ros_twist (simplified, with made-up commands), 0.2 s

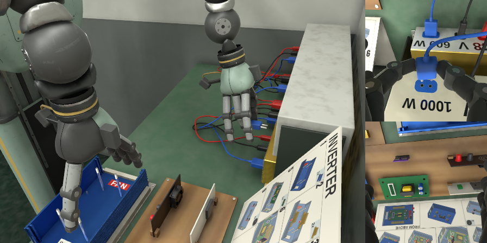R 474 -282 215, 0 0 -100, 0 100 0, 126, tips 0 -75 145, 23 74 147, 0 74 147, -23 74 147. L 639 60 157, 34 -9 -94, 8 99 -7, 20, tips 0 20 144, 23 -74 147, 0 -17 146, -23 -74 146. Base. Camera 759 -521 567, -38 73 -57, 91 42 -7

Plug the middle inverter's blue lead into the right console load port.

right_twist: {linear: {x: 0.000, y: 0.000, z: 0.000}, angular: {x: 0.00, y: 0.00, z: 0.00}}
right_gripper: {position: 0.126}
right_thumb: {thumb_x: 0.000, thumb_y: 0.000, thumb_z: 0.000}
right_index: {index_x: 0.000, index_y: 0.000, index_z: 0.000}
right_middle: {middle_x: 0.000, middle_y: 0.000, middle_z: 0.000}
right_ring: {ring_x: 0.000, ring_y: 0.000, ring_z: 0.000}
left_twist: {linear: {x: 0.011, y: 0.001, z: -0.005}, angular: {x: 0.10, y: -0.01, z: 0.00}}
left_gripper: {position: 0.005}
left_thumb: {thumb_x: 0.000, thumb_y: 0.006, thumb_z: 0.000}
left_index: {index_x: 0.000, index_y: -0.017, index_z: -0.008}
left_middle: {middle_x: 0.000, middle_y: -0.011, middle_z: 0.005}
left_ring: {ring_x: 0.000, ring_y: -0.012, ring_z: -0.003}
cmd_vel: {linear: {x: 0.000, y: 0.000}, angular: {z: 0.00}}
